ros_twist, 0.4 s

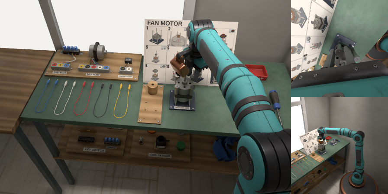R 572 364 131, 0 0 -100, -46 -89 0, 29. Camera -212 151 882, 58 33 -75, 49 -87 -1

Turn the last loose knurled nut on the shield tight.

twist: {linear: {x: -0.001, y: 0.000, z: 0.002}, angular: {x: 0.01, y: 0.00, z: 0.56}}
gripper: {position: 0.001}
